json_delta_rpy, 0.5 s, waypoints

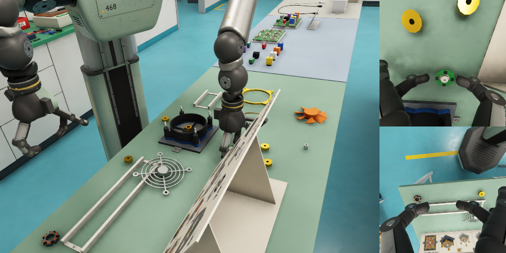R 368 -385 165, -1 0 -100, -41 91 0, 48, tips 0 -34 129, 23 103 129, 0 32 131, -23 99 132. L 539 55 9, -1 -1 -100, 42 -91 1, 48, tips 0 34 129, 23 -102 129, 0 -32 131, -23 -102 129. Base. Camera 1059 -462 573, -68 49 -54, 62 78 -8

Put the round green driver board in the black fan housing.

{"right": {"grip": 0.39, "thumb": {"thumb_x": 0.0, "thumb_y": -0.3, "thumb_z": -0.4}, "index": {"index_x": 0.0, "index_y": 0.7, "index_z": 0.4}, "middle": {"middle_x": 0.0, "middle_y": 0.9, "middle_z": -0.2}, "ring": {"ring_x": 0.0, "ring_y": 4.2, "ring_z": -4.1}}, "left": {"position": {"x": 0.1, "y": -0.2, "z": 0.2}, "rotation": {"roll": 0.0, "pitch": -0.1, "yaw": 0.0}, "grip": 0.29, "thumb": {"thumb_x": 0.0, "thumb_y": -5.9, "thumb_z": 0.0}, "index": {"index_x": 0.0, "index_y": -0.1, "index_z": -0.1}, "middle": {"middle_x": 0.0, "middle_y": 7.9, "middle_z": 0.0}, "ring": {"ring_x": 0.0, "ring_y": -0.6, "ring_z": -0.6}}, "base": {"forward": 0.1, "left": 0.2, "turn_left": 0.0}}
